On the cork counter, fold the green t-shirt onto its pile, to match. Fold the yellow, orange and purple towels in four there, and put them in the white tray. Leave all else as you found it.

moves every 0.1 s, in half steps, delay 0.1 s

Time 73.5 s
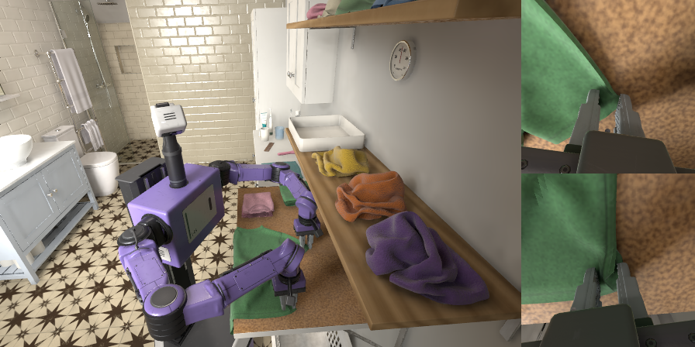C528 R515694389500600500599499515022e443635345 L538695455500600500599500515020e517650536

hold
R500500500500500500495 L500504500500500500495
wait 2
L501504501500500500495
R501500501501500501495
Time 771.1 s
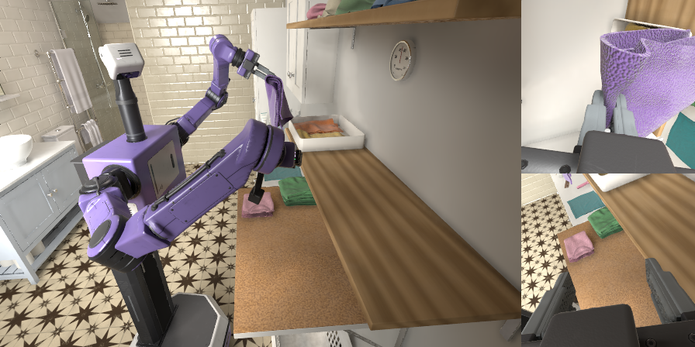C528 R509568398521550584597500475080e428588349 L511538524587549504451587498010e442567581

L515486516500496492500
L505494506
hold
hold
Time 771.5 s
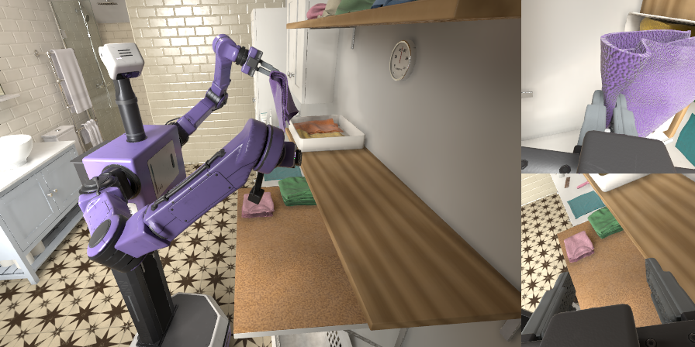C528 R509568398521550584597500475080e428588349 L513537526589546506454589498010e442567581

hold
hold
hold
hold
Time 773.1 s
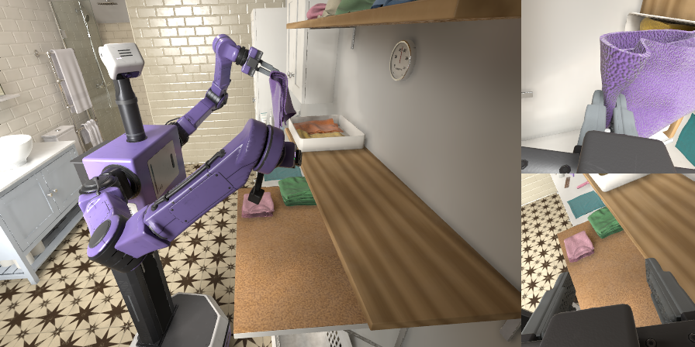C528 R509568398521550584597500475080e428588349 L514537526589546506454589498010e442567581

hold
hold
hold
hold
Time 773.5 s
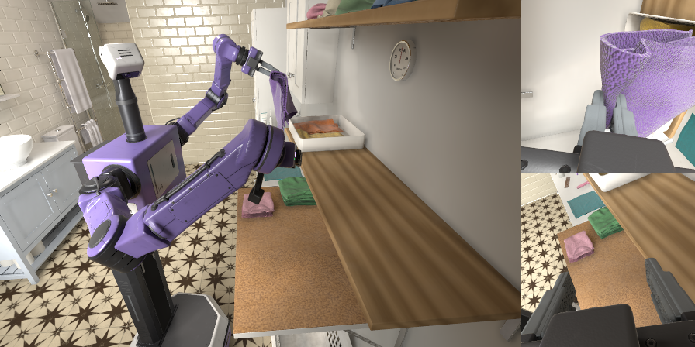C528 R509568398521550584597500475080e428588349 L514537526589546506454589498010e442567581

hold
hold
hold
hold
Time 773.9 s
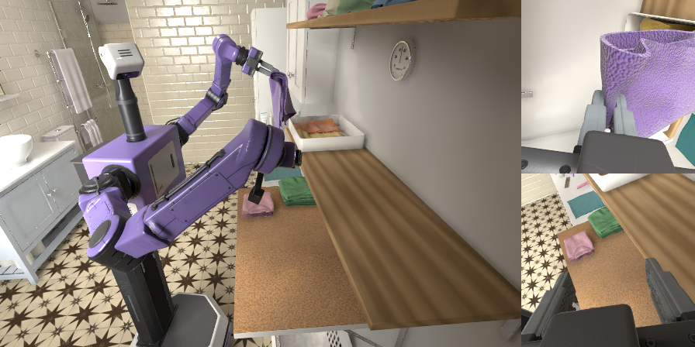C528 R509568398521550584597500475080e428588349 L514537526589546506454589498010e442567581

hold
hold
hold
L514498501499500496500
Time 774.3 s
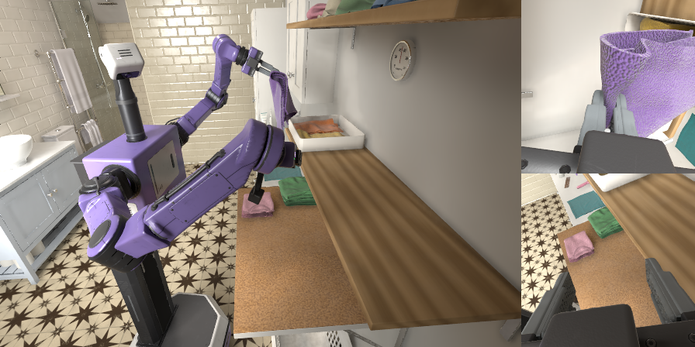C528 R509568398521550584597500475080e428588349 L514537526589546506454589498010e442567581

L530496503500500492500
L549492504499500487500
L563492505499500484500
L571490504500500482500
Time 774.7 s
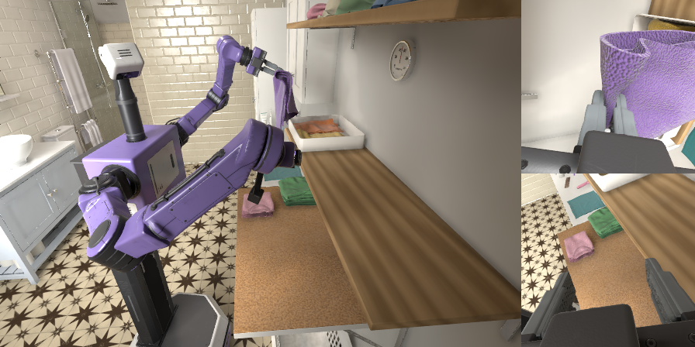C528 R509568398521550584597500475080e428588349 L521536527591541506459591497010e445569580

L573490504500500482500
L571492504501500483500
L571494504501500486500
L572498505501500489500
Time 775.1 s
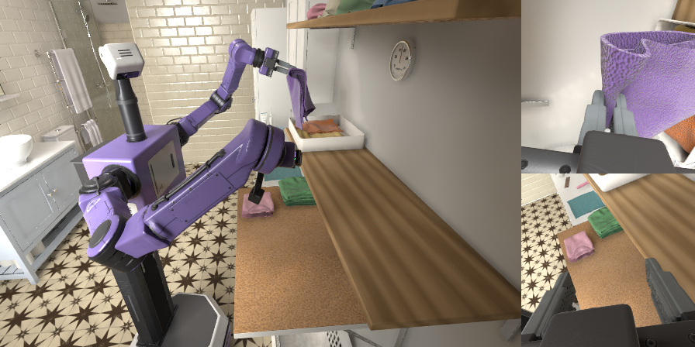C528 R509568398521550584597500475080e428588349 L534535528594533506467594498010e449572578

L572498505501500489500
L571500504499500490500
L571502504500500492500
L571506504500500494500
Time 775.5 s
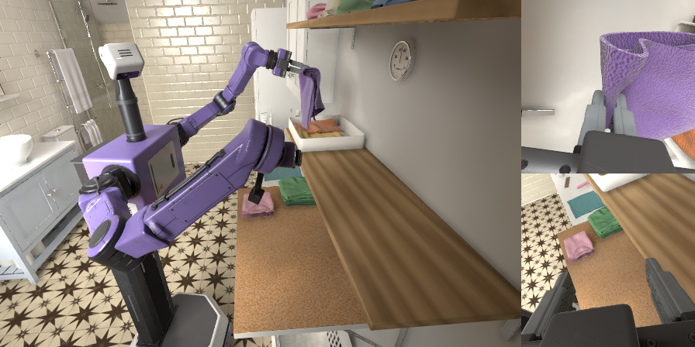C528 R509568398521550584597500475080e428588349 L547535528596528506472596498010e453573574

L569508505500500494500
L569508505
L569508505
L569508505500500497500
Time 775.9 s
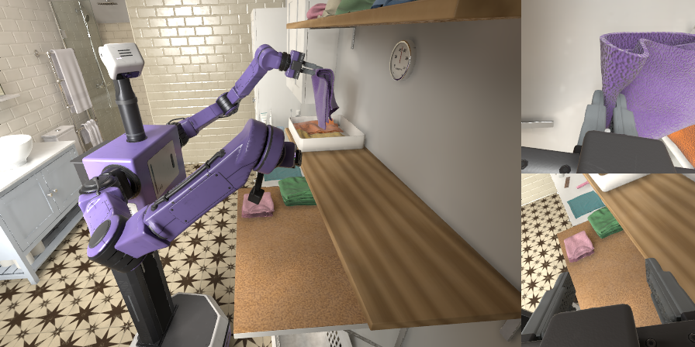C528 R509568398521550584597500475080e428588349 L558536529596527506473596498010e456574571

L569510502
L569508502502500496500
L569510502
L569510505500500494500
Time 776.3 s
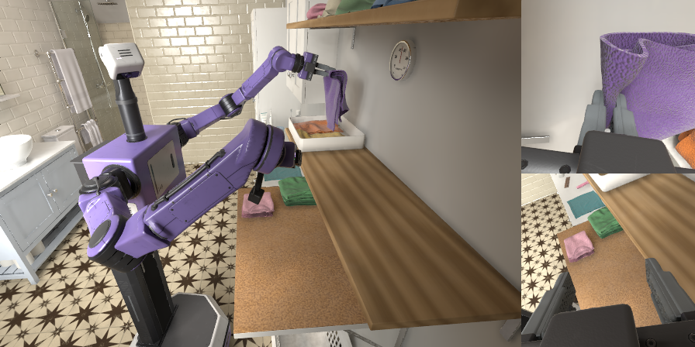C528 R509568398521550584597500475080e428588349 L571538530596526506474597498010e461574563

L569510505
L569510505
L568510504
L558508502
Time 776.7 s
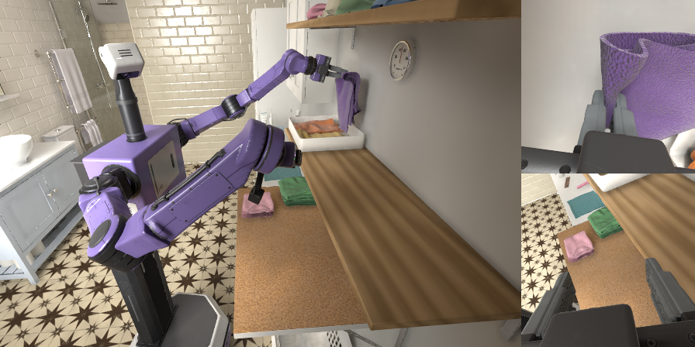C528 R509568398521550584597500475080e428588349 L583540531597525506475597498010e465574554

L544506501
L525500501
L510500502
L500514500500500500500
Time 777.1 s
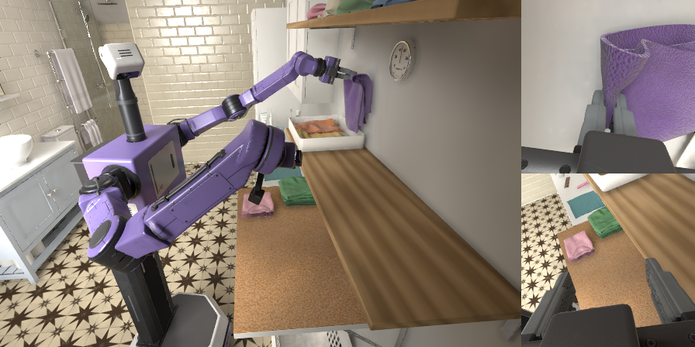C528 R509568398521550584597500475080e428588349 L591541531597524506476597498010e467571542

L496532501500500506500
L484538501499500511500
L476532500499500514500
L466526498498500515500
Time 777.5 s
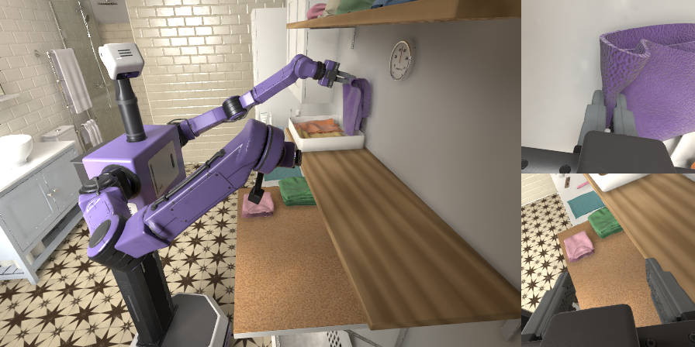C528 R509568398521550584597500475080e428588349 L590546531596528506472596498010e467573545

L463524498498500515500
L463526498499500517500
L466530498499500517500
L468532497499500517500e497508521
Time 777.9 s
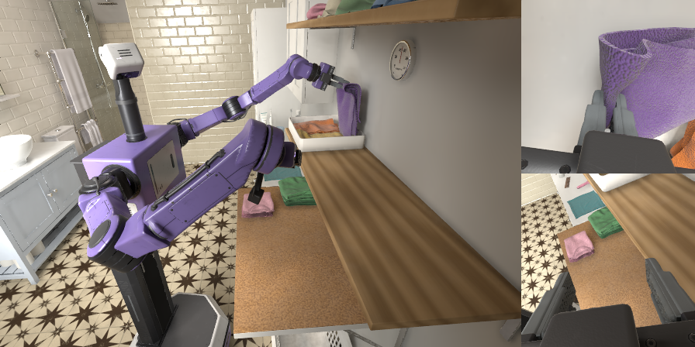C528 R509568398521550584597500476080e428588349 L583552531592538506462592497010e466575553

L469532498499500517500e496508520
L468532497499500517504e496508520
L469534498498500515500
L468534497499500514500
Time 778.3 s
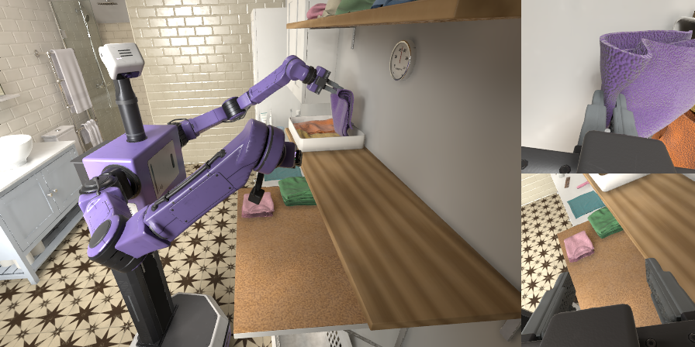C528 R509568398521550584597500476080e428588349 L578557530589546506454589497010e465576556

L470534500499500514500
L480522499
L492512500
hold
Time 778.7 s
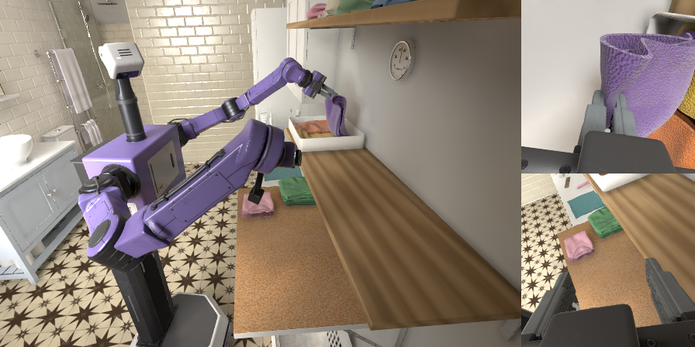C528 R509568398521550584597500476080e428588349 L573562530585552506449586496010e464578561

hold
hold
L499498501500500503500
hold
hold
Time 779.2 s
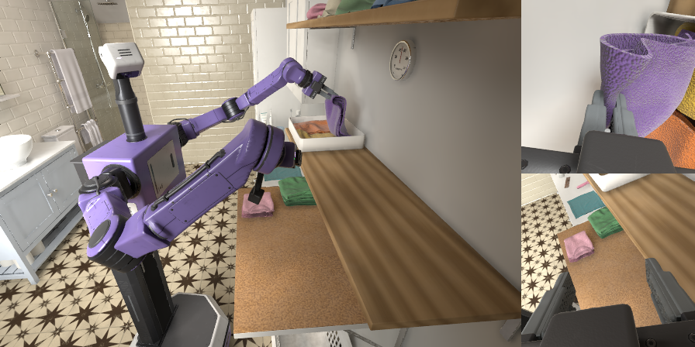C528 R509568398521550584597500475080e428588349 L573562530585552506448585496010e464578560

hold
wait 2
L489510499500500506500
L477522499499500511500
L463538498499500517500
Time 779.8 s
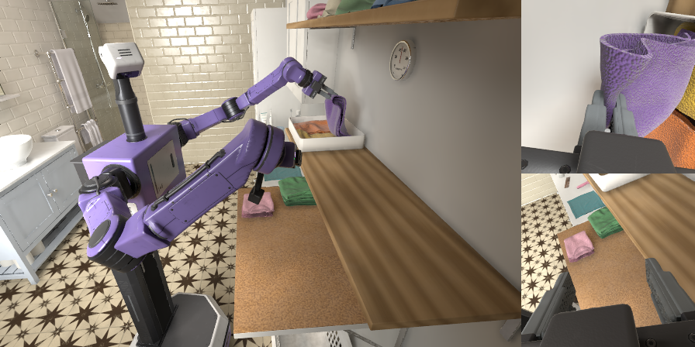C528 R509568398521550584597500475080e428588349 L573562530584553505447585496010e464578560

L455548500499500523500
L450554499499500528500
L452552497499500528500
L456546496497502530500
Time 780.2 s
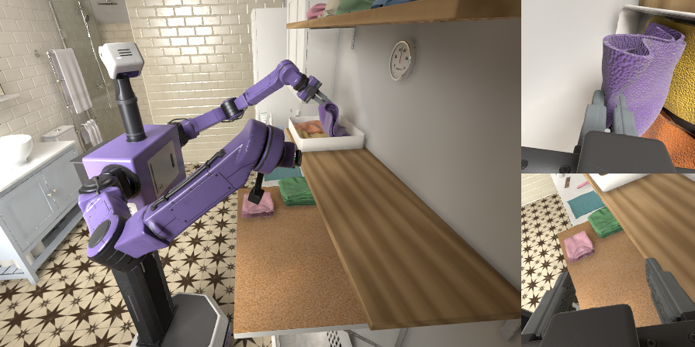C528 R509568398521550584597500476080e428588349 L566570530578562505438578496010e462579565

L460540498499502528500
L463536498497500530500
L466536498500500530500
L468536497498500531500
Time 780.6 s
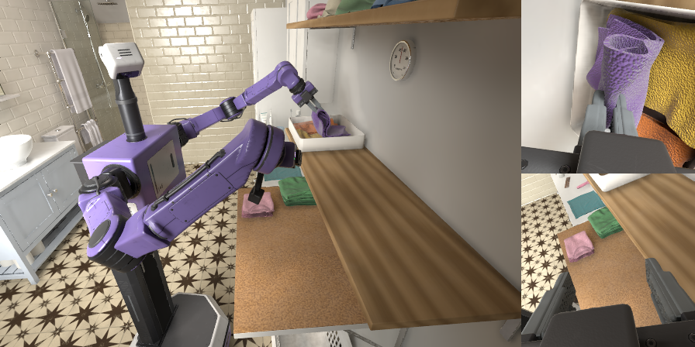C528 R509568398521550584597500476080e428588349 L559578529567575504426567495010e460578566

L469532498499500528500
L470530497499500528500
L472528499499500528500
L475526499499500528500
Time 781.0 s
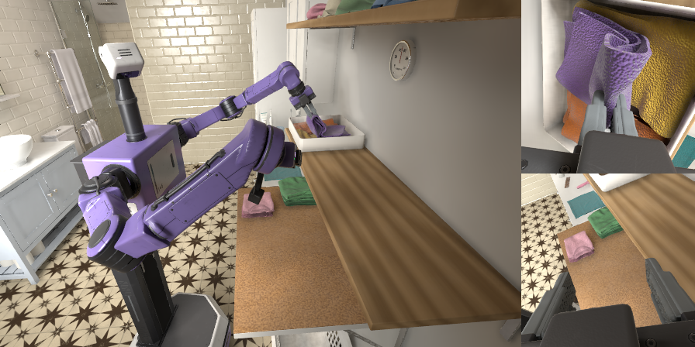C528 R509568398521550584597500475080e428588349 L552584529551586503414551495010e461576565

L476524500499500528500
L480522499499500525500
L482518498499500520500
hold
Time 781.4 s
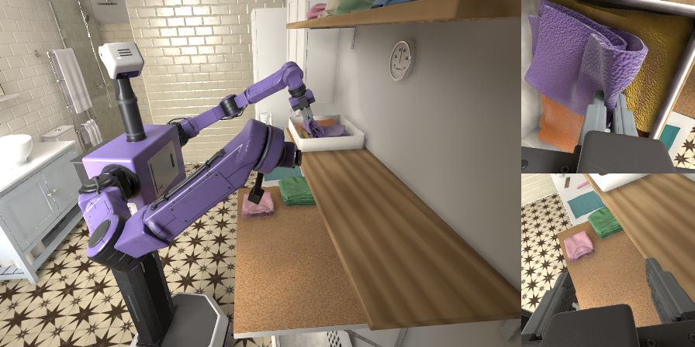C528 R509568398521550584597500475080e428588349 L548589529536593502407537494010e462575562

L494502500500500506500
hold
hold
hold
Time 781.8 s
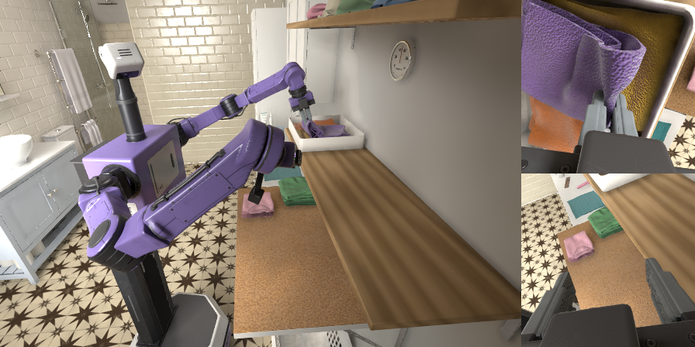C528 R509568398521550584597500475080e428588349 L548589529533594502406533494010e462574562

L500504500500500494500
L497506500501500486500
L494510500501500475500
L493510501502500466500
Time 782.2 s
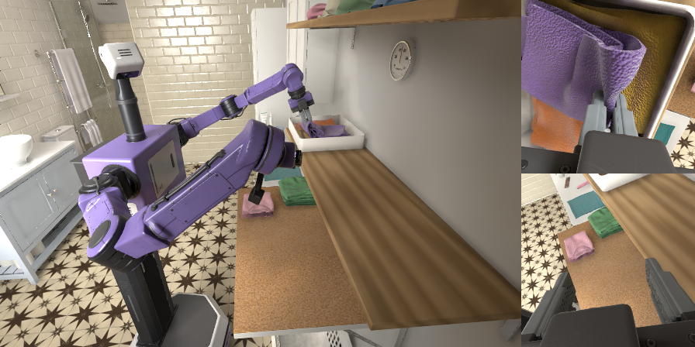C528 R509568398521550584597500475080e428588349 L548590528538592502408539494010e461575564

L491510502502500463500
L492508500501500462500
L492508500502500460500
L493508498502498460500
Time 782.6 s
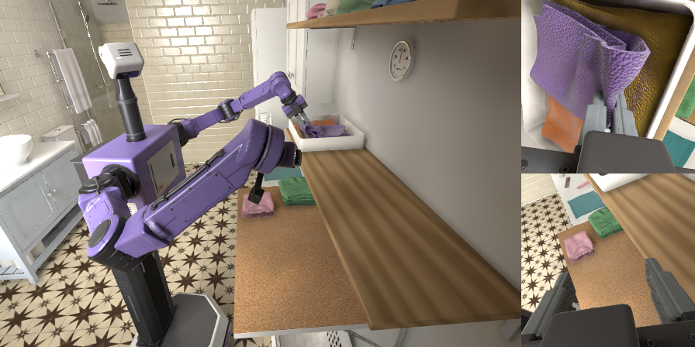C528 R509568398521550584597500476080e428588349 L546592529558581504419558495010e457582574

L493508498502500466500
L493504498500500473500
L494502500501500483500
hold
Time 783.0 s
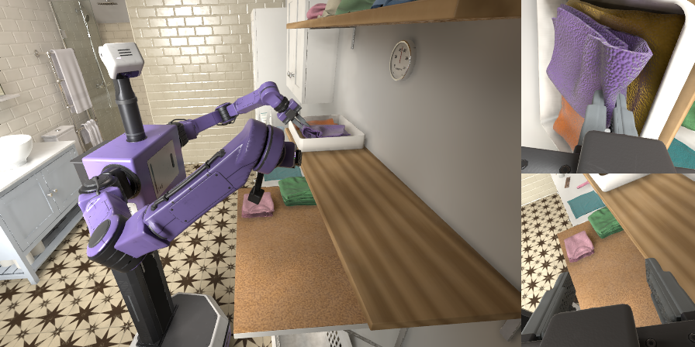C528 R509568398521550584597500476080e428588349 L545593528573568505432573495010e452588581

L500500500
hold
hold
L506488500500500497500e504506496
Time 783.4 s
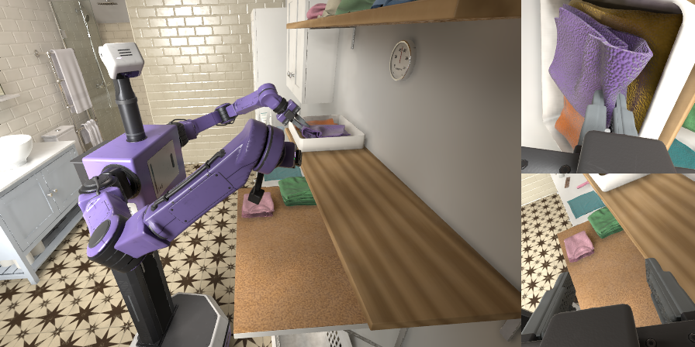C528 R509568398521550584597500475080e428588349 L545593528574567505433574495010e451589582

L513476502500500492500
L523460501501500489500
L528450501502500485500
L533442500501502483500
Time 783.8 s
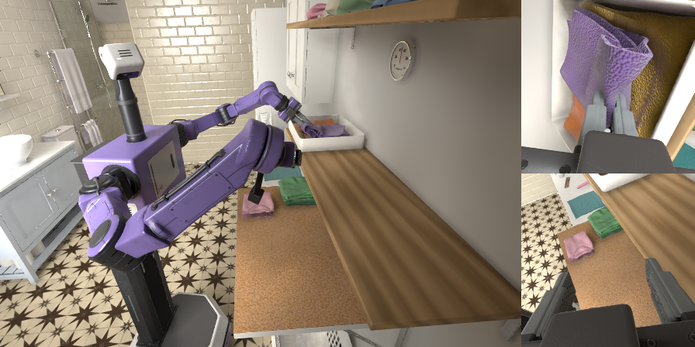C528 R509568398521550584597500475080e428588349 L548587529577563505437577495010e452588580

L534442502501502483500
L538444503501500483500
L541448504502500485500
L545450502502500485500
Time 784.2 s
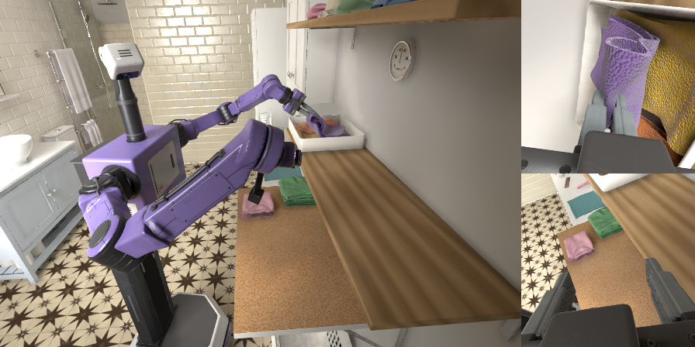C528 R509568398521550584597500475080e428588349 L554579529582557505443582496010e454587578

L545450502501500483500
L545450502501500483500
L544450504501500483500
L545450502501500483500
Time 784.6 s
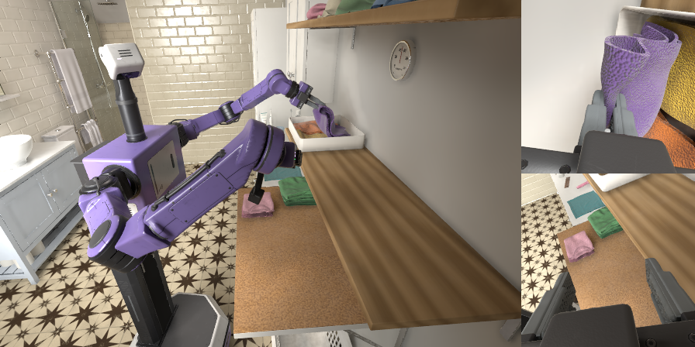C528 R509568398521550584597500475080e428588349 L563569530587548506452588497010e458584572

L547452504501500483500
L548454503499500484500
L548456503501500486500
L548456503501500486500
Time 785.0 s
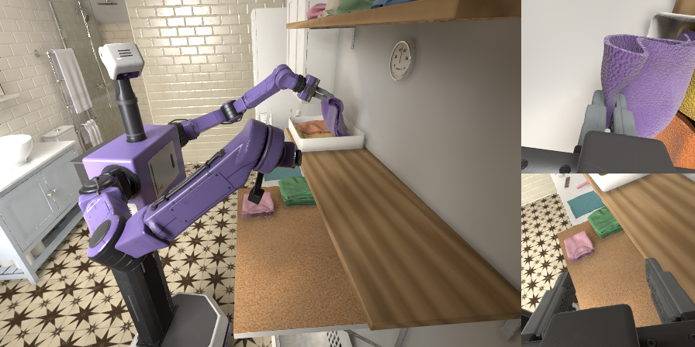C528 R509568398521550584597500475080e428588349 L572561530591541506459591497010e461582566

L551458503502500485500
L552460504501500483500
L554464503501500483500
L548472503501500483500
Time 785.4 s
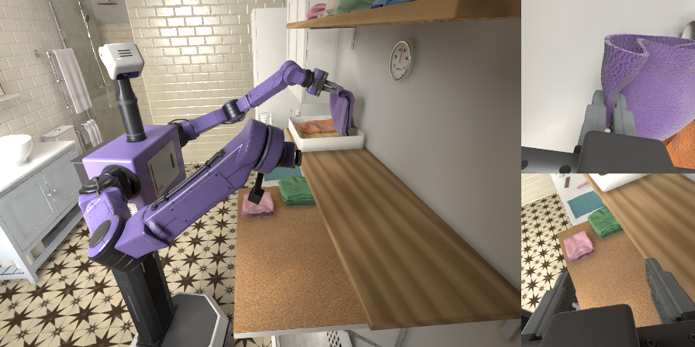C528 R509568398521550584597500475080e428588349 L580555531594534506466594498010e464580561

L538480501501500486500
L523488501
hold
hold
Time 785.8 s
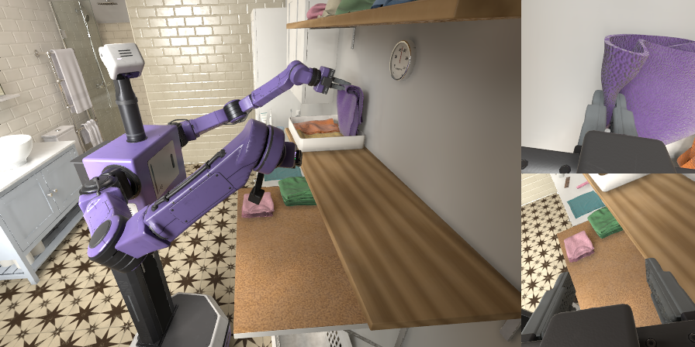C528 R509568398521550584597500475080e428588349 L586551531596528506472596498010e466579554

hold
hold
hold
hold
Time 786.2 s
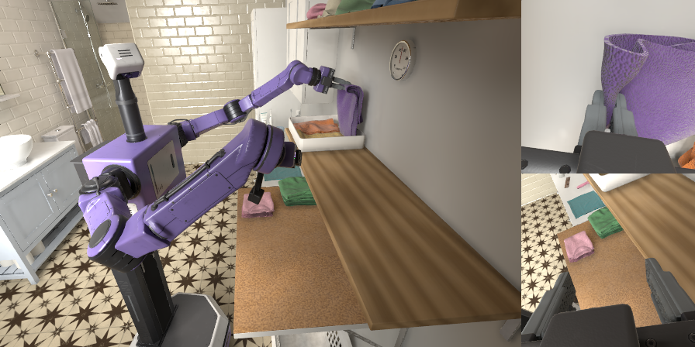C528 R509568398521550584597500475080e428588349 L586551531596528506472596498010e466579554

hold
hold
hold
hold
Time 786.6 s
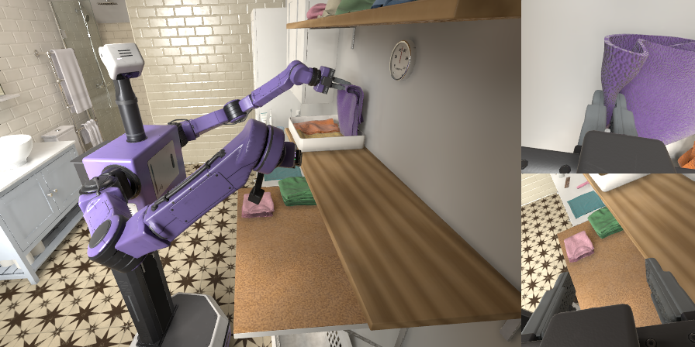C528 R509568398521550584597500475080e428588349 L586551531596528506472596498010e466579554

hold
hold
hold
hold
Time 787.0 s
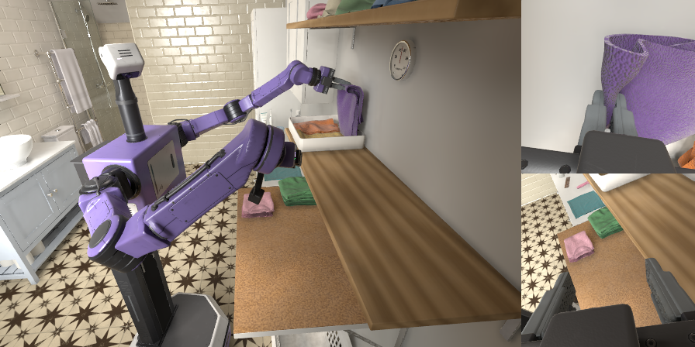C528 R509568398521550584597500475080e428588349 L586551531596528506472596498010e466579554

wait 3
L497506500
L494514500
L492526500
L490534501
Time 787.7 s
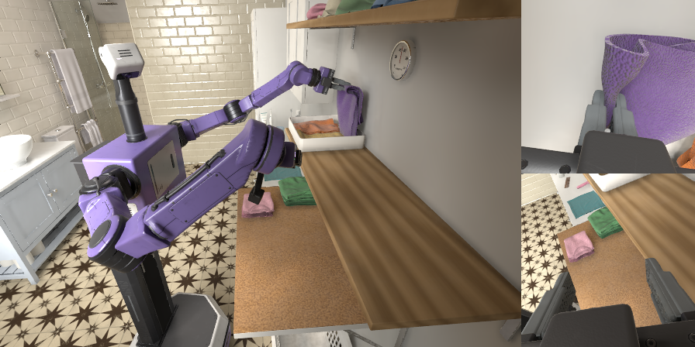C528 R509568398521550584597500475080e428588349 L586552531596528506472596498010e466580555

L487538501
L484538501
L480536499
L476532497
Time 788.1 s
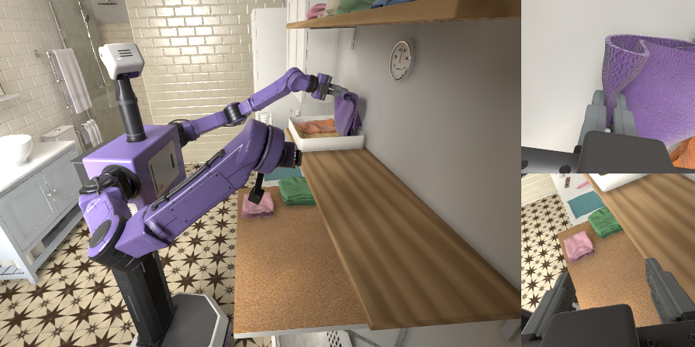C528 R509568398521550584597500476080e428588349 L583560531596528506472596498010e464585562

L470526497499500501500
L466522498500500503500
L463520498498500504500
L463522498500500506500e487514525
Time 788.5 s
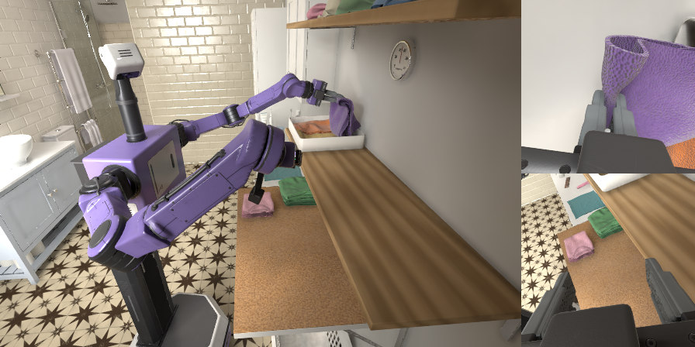C528 R509568398521550584597500476080e428588349 L578564530596529506472596498010e462587568

L463522498500500506500
L463522498500500506500
L463522498500500506500
L465524500500500508500
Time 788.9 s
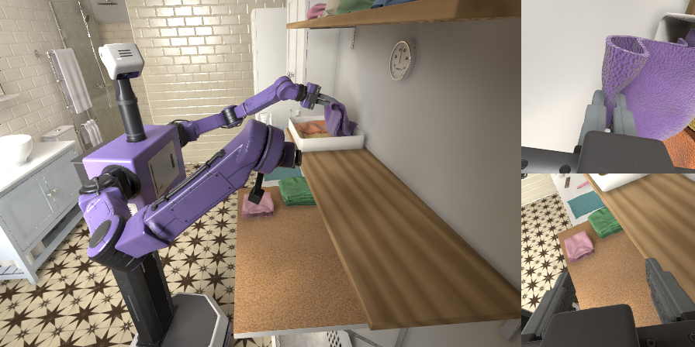C528 R509568398521550584597500476080e428588349 L571568530595532506468595498010e459589572

L465524497500500508500
L465524497500500508500
L465526497500500508500
L466526498499500511500
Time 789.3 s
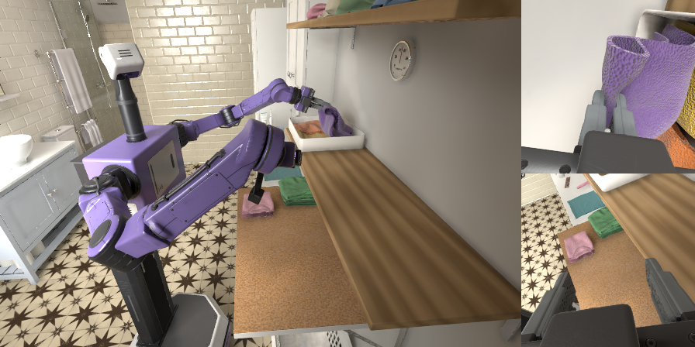C528 R509568398521550584597500476080e428588349 L566572530593536506464593498010e457590575

L466528498499500511500
L466526498499500511500
L466528498499500511500
L465528500499500514500
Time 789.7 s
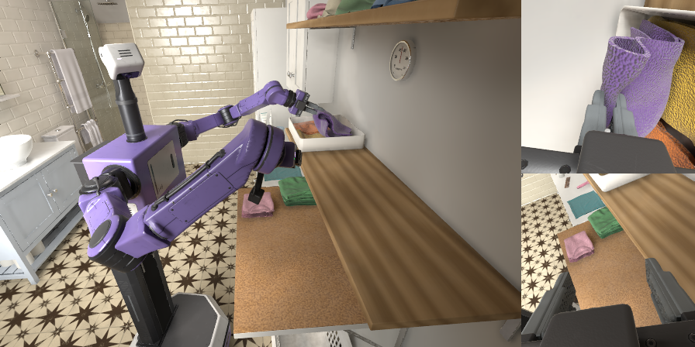C528 R509568398521550584597500476080e428588349 L559578529591542506458591497010e454591579

L466530498499500514500
L467532500499500517500
L469534498499500517500
L470534497499500517500
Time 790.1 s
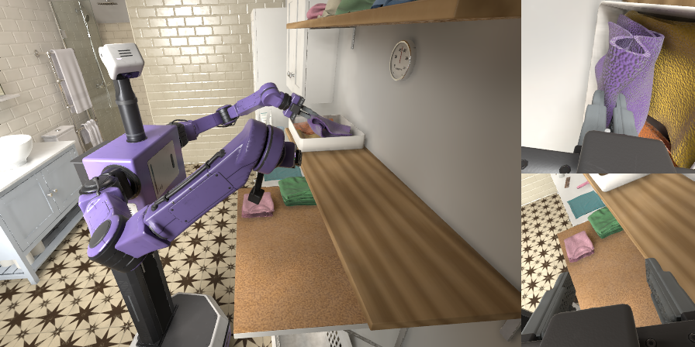C528 R509568398521550584597500476080e428588349 L553582529588548506452588497010e452591581

L473534497499500517500
L477532499499500517500
L480526499498500515500
L485520498498500513500
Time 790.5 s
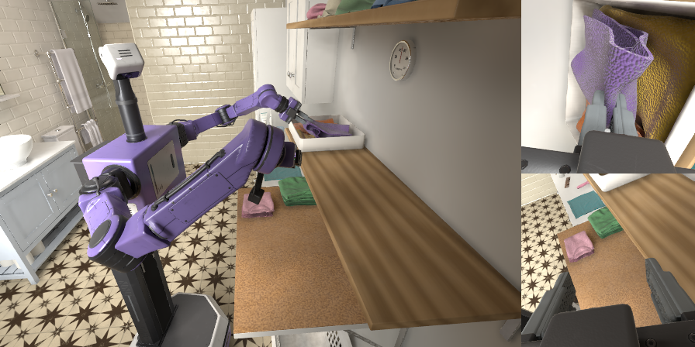C528 R509568398521550584597500476080e428588349 L548589529582557505443582496010e451591582

L492512500500500508500
hold
hold
hold
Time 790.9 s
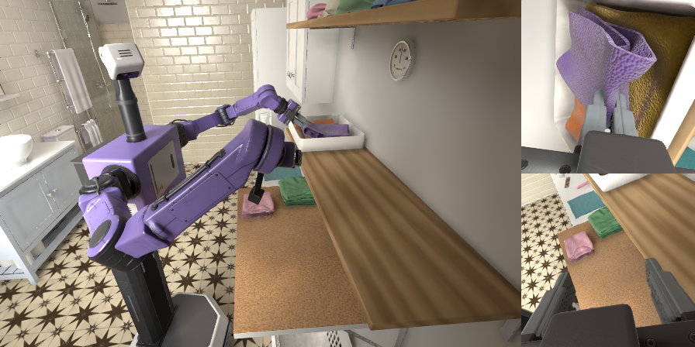C528 R509568398521550584597500475080e428588349 L547591529579561505439579496010e451591582

hold
L494502500500500506500
L492504500499500511500
L489506499499500514500
L489506499499500514500
